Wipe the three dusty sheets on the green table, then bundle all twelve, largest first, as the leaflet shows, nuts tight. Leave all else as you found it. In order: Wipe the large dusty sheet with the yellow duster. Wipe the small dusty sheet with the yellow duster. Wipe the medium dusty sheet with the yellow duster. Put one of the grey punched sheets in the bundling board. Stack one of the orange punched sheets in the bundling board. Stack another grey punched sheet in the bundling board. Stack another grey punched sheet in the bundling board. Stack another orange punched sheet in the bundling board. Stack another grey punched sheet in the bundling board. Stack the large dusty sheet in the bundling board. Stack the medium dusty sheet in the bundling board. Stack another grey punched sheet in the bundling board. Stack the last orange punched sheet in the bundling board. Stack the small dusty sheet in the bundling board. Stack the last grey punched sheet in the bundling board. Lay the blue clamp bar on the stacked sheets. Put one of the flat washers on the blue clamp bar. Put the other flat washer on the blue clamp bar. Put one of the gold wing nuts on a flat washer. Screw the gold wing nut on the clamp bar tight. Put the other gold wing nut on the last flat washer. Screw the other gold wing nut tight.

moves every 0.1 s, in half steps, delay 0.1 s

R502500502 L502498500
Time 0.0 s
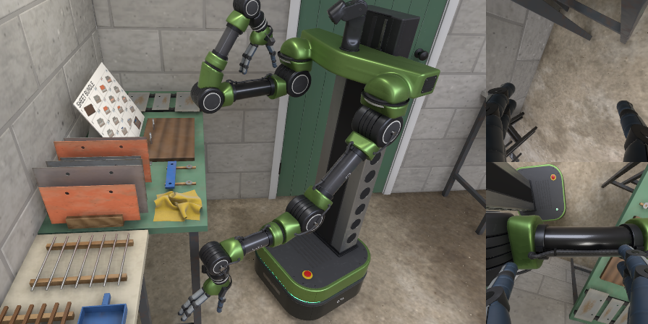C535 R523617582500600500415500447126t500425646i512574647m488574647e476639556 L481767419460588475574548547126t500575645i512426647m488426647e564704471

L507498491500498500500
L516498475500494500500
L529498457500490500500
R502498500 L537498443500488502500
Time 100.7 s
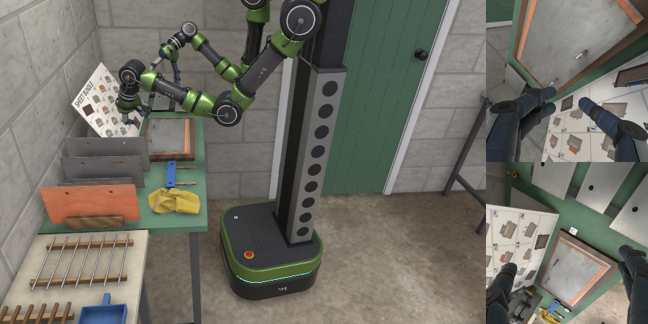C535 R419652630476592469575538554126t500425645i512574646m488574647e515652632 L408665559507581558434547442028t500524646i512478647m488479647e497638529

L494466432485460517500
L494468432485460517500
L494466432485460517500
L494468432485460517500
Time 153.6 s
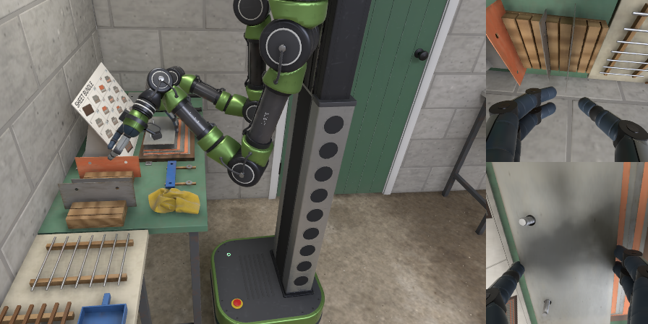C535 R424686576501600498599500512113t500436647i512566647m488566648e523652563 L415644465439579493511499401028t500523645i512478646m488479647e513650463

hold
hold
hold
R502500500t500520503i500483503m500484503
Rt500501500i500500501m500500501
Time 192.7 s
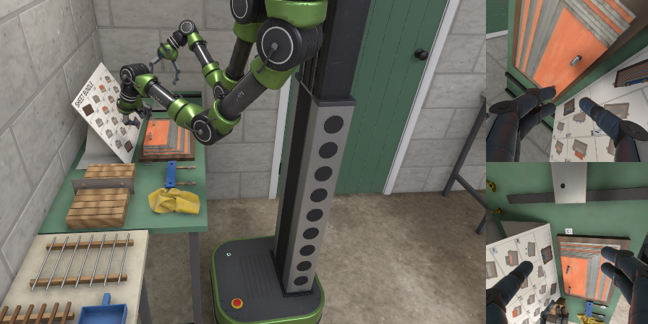C535 R419652630479594474596525514088t500446646i512552647m488552647e495647589 L409667560511582556426544450029t500525645i512478647m488479647e486634488

L497494392487458515500
L497494392487458515500
L497494392487458515500
R502500502502500500500 L497494392487456515500
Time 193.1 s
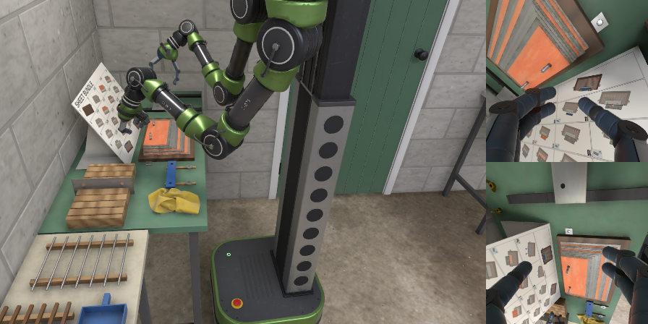C535 R419652630479594474596525514091t500445645i512553647m488553647e495647589 L408666539487586549440533427028t500523646i512478647m488478647e494641480

R496512518506502496500 L497494392487456517500
R487526537509502493500 L497494394487458517500
R479542560513504489500 L497492396487458517500
R474552576517504487500 L495492396487458515500
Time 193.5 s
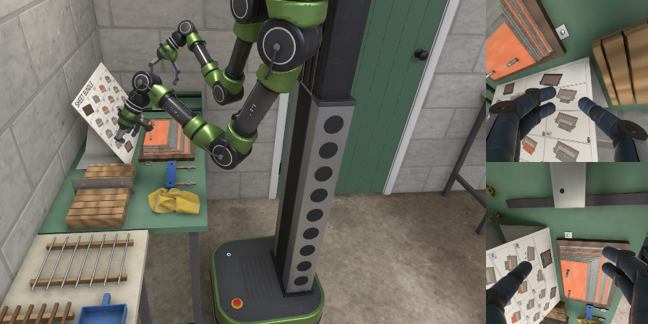C535 R418654633481595476596523514091t500445645i512553647m488553647e493647590 L406665520467587537458522412028t500523646i512478647m488478647e501645474

R471558585519504484500 L495494394487458515500
R471560587521504484500 L495494394487458515500
R471562589521504484500 L497494394487456517500
R471562587521504484500 L497492396487456517500
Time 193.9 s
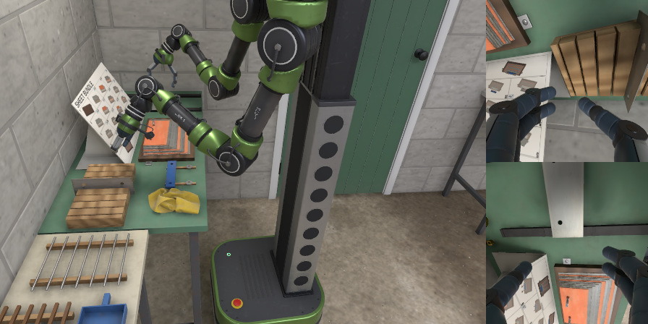C535 R413664647489598486598513513091t500445645i512553647m488553647e488643596 L405664502452585521480512403028t500523646i512478647m488478647e506647470

R471566583521504486500 L497496396487456517500
R474568574519504488500 L496504402487460515500
R484568549513504491500 L496528428491470511500
R494562525508502495500 L499546458
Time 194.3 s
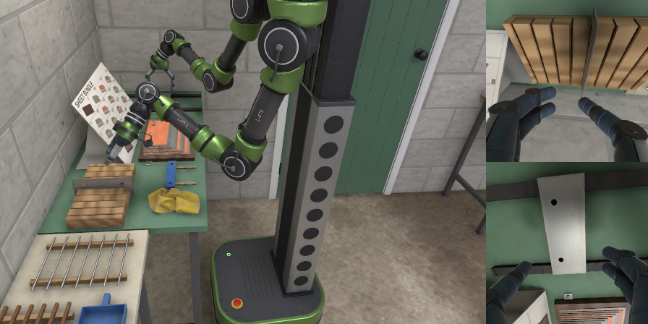C535 R408676662498600496599503512091t500445645i512553647m488553647e482639602 L403663484441581501504505400028t500523646i512478647m488478647e509649467

R500542506 L501542482
R502520500
hold
hold
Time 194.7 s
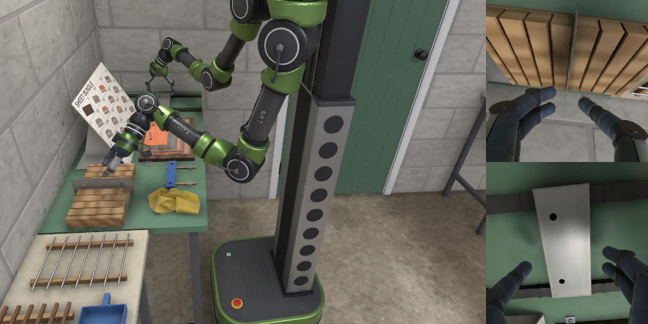C535 R407684666500600499599500511091t500445645i512553647m488553647e481638603 L403670478439579495511503401028t500523646i512478647m488478647e511649465

hold
R502520498
R502542498
R502558498
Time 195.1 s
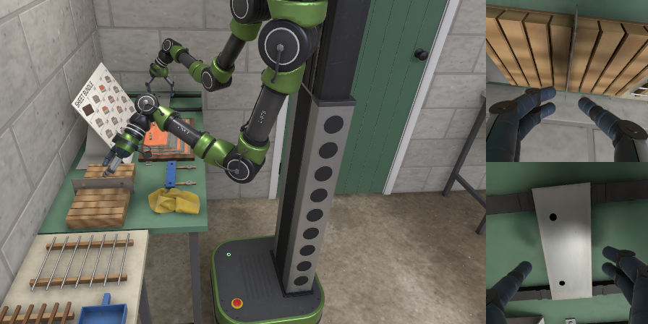C535 R407686666500600500599500511091t500445645i512553647m488553647e481638603 L403670478439579495511503401028t500523646i512478647m488478647e511649465

R502556500
R502538500
R502518500
R502504498502500502500
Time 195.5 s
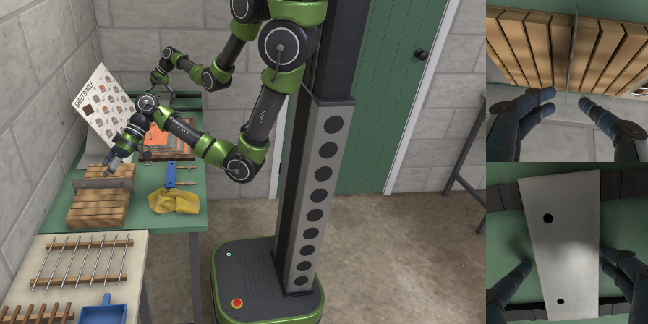C535 R407695666500600500599500511091t500445645i512553647m488553647e481638602 L403670478439579495511503401028t500523646i512478647m488478647e511649465

hold
R502498498
hold
Rt500508500i500492500m500492500
Rt500512500i500488500m500489500
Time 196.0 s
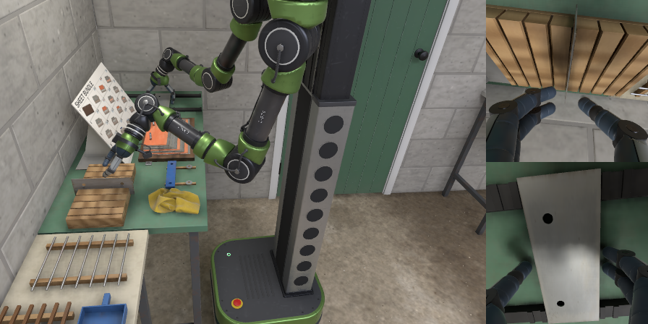C535 R407695666500600500599500511091t500445645i512553647m488554647e482638602 L403670478439579495511503401028t500523646i512478647m488478647e511649465

Rt500511500m500488500
Rt500502500i500498500m500498500
Rt500504500i500497500m500498500
hold
Rt500507500i500494500m500495500
Ri500493500m500494500
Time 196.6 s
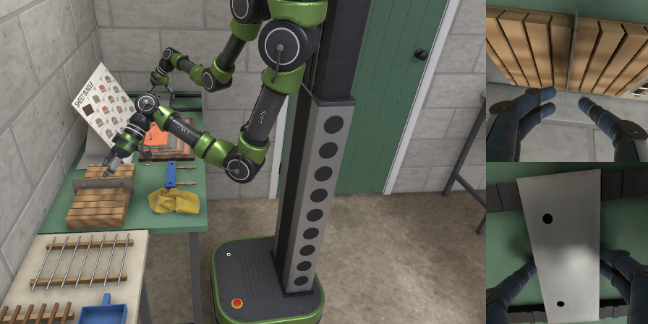C535 R407695666500600500599500511076t500454646i512547647m488547647e482638602 L403670478439579495511503401028t500523646i512478647m488478647e511649465

R502488498
R502470498
R502446496i500493500
R503424490
R507422463500502498500
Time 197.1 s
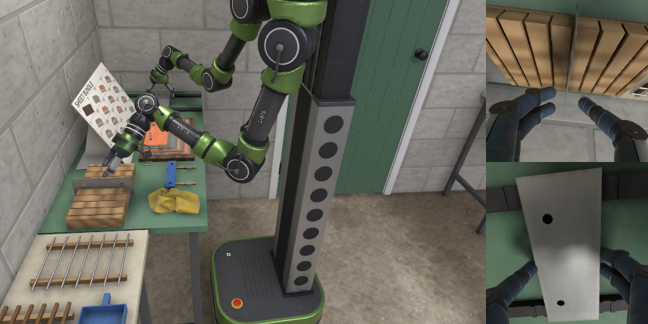C535 R407692665500600500599500511074t500454646i512546647m488546647e482639602 L403670479439579495511502401028t500523646i512478647m488478647e511649465

R512438425
R517458392498502496500
R520470374498502498500
R519474370498502498500
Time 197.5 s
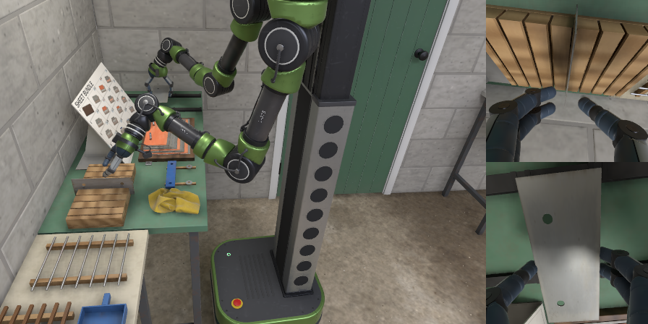C535 R408682658500600500599500511074t500454646i512546647m488546647e484642596 L403670478439579495511502401028t500523646i512478647m488478647e511649465

R521478370498502498500
R521478370
R521480370
R521482368
